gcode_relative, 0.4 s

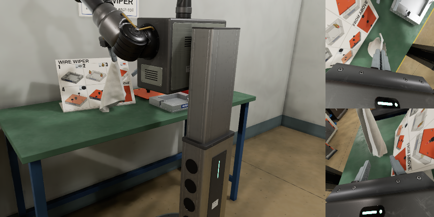R 501 -138 182, 0 88 -47, 100 0 0, 56. L 487 31 290, 0 -26 -97, -100 -9 2, 2. Base. Camera -685 864 481, 66 -68 -31, -71 -70 2

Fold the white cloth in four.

T2 G91 G1 X0.0 Y0.0 Z0.0 A0.0 B0.0 C0.0 S1.1
